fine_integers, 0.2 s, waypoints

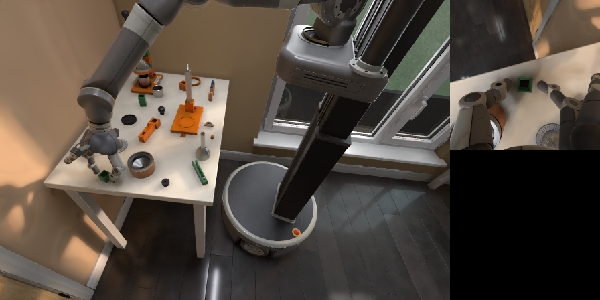R 620 486 793, 5 31 -95, 100 -4 3, 49, tips 0 -37 176, 30 124 157, 0 35 178, -30 125 157. Base. Camera 113 766 1426, 18 -65 -74, -93 -35 8
62038,48618,79269,-21036,-20310,-3725,4945,0,-3741,17621,3034,12432,15730,0,3534,17834,-3034,12497,15665,0,0,0

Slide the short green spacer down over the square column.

62048,48638,78845,-21041,-20317,-3766,4954,0,-3750,17615,3034,12361,15749,0,3538,17828,-3034,12501,15724,24,0,5
